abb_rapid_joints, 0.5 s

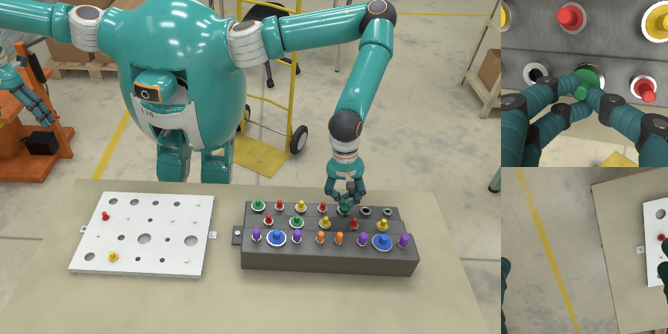R joints 95 94 -61 127 113 -95 -32, 341 -285 276, 0 0 -100, 0 100 0, 126, tips 0 -75 146, 12 74 147, -12 74 147. L joints 103 123 -118 122 -98 64 -60, 265 547 92, 2 17 -99, 17 -97 -16, 0, tips 0 9 144, 12 -12 147, -12 0 143. Torso joints 469. Base. Camera 960 456 830, -71 -17 -69, -23 97 0
T_ROB_R: MoveAbsJ [95.4,93.6,-60.8,127.5,112.8,-95.0,-31.5], vmax, fine, tool0;
T_ROB_R: g_MoveTo 126.1;
T_ROB_R: Set_thumb [0.0,-74.9,145.6];
T_ROB_R: Set_index [11.5,73.7,146.7];
T_ROB_R: Set_middle [-11.5,73.7,146.7];
T_ROB_L: MoveAbsJ [102.5,123.1,-118.3,121.8,-98.5,63.9,-60.4], vmax, fine, tool0;
T_ROB_L: g_MoveTo 0.0;
T_ROB_L: Set_thumb [0.0,9.2,144.5];
T_ROB_L: Set_index [11.5,-11.7,147.2];
T_ROB_L: Set_middle [-11.5,0.2,143.0];
Set_torso [469.0];
Set_base [0.0,0.0,0.0];

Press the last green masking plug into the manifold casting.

T_ROB_R: MoveAbsJ [95.5,93.4,-60.8,127.4,112.8,-95.1,-31.4], vmax, fine, tool0;
T_ROB_R: Set_index [11.5,73.6,146.8];
T_ROB_R: Set_middle [-11.5,73.6,146.8];
T_ROB_L: MoveAbsJ [100.4,120.8,-120.7,121.1,-100.5,59.4,-58.4], vmax, fine, tool0;
T_ROB_L: Set_thumb [0.0,-0.8,140.5];
T_ROB_L: Set_index [11.5,5.6,139.8];
T_ROB_L: Set_middle [-11.5,2.4,142.0];
Set_base [-0.1,0.0,0.0];
